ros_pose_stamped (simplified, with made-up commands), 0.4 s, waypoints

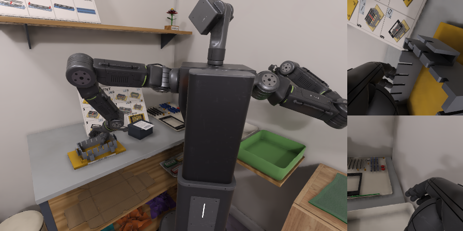R 322 -270 325, -11 51 -85, 98 18 -2, 81, tips 13 -10 103, 18 89 104, 3 90 105, -11 90 102, -24 88 86. L 80 551 60, -33 35 -88, -69 -72 -3, 81, tips 1 18 98, 14 -101 97, 3 -101 99, -11 -93 101, -23 -92 83. Base. Camera -677 96 578, 91 7 -40, 9 -99 4
right_pose: {position: {x: 0.3224, y: -0.2696, z: 0.3254}, orientation: {x: -0.618, y: -0.738, z: -0.168, w: 0.214}}
right_gripper: {position: 0.0806}
right_thumb: {thumb_x: 0.0126, thumb_y: -0.0103, thumb_z: 0.1033}
right_index: {index_x: 0.0177, index_y: 0.0890, index_z: 0.1043}
right_middle: {middle_x: 0.0033, middle_y: 0.0895, middle_z: 0.1053}
right_ring: {ring_x: -0.0105, ring_y: 0.0899, ring_z: 0.1022}
right_little: {little_x: -0.0236, little_y: 0.0879, little_z: 0.0857}
left_pose: {position: {x: 0.0804, y: 0.5514, z: 0.0599}, orientation: {x: -0.900, y: 0.359, z: 0.225, w: 0.107}}
left_gripper: {position: 0.0806}
left_thumb: {thumb_x: 0.0006, thumb_y: 0.0176, thumb_z: 0.0976}
left_index: {index_x: 0.0142, index_y: -0.1014, index_z: 0.0965}
left_middle: {middle_x: 0.0033, middle_y: -0.1008, middle_z: 0.0989}
left_ring: {ring_x: -0.0110, ring_y: -0.0929, ring_z: 0.1007}
left_little: {little_x: -0.0235, little_y: -0.0915, little_z: 0.0833}
base: {forward: 0.0000, left: 0.0000, turn_left: 0.000}

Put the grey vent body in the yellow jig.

right_pose: {position: {x: 0.3227, y: -0.2679, z: 0.3257}, orientation: {x: -0.618, y: -0.738, z: -0.168, w: 0.214}}
right_thumb: {thumb_x: 0.0125, thumb_y: -0.0103, thumb_z: 0.1033}
right_index: {index_x: 0.0178, index_y: 0.0890, index_z: 0.1043}
right_ring: {ring_x: -0.0106, ring_y: 0.0899, ring_z: 0.1022}
right_little: {little_x: -0.0237, little_y: 0.0878, little_z: 0.0858}
left_pose: {position: {x: 0.0804, y: 0.5521, z: 0.0597}, orientation: {x: -0.899, y: 0.361, z: 0.226, w: 0.104}}
left_thumb: {thumb_x: 0.0116, thumb_y: -0.0045, thumb_z: 0.1054}
left_index: {index_x: 0.0162, index_y: -0.0864, index_z: 0.1036}
left_middle: {middle_x: 0.0031, middle_y: -0.0930, middle_z: 0.1018}
left_ring: {ring_x: -0.0100, ring_y: -0.0909, ring_z: 0.1007}
left_little: {little_x: -0.0235, little_y: -0.0917, little_z: 0.0833}
base: {forward: 0.0001, left: 0.0000, turn_left: 0.000}
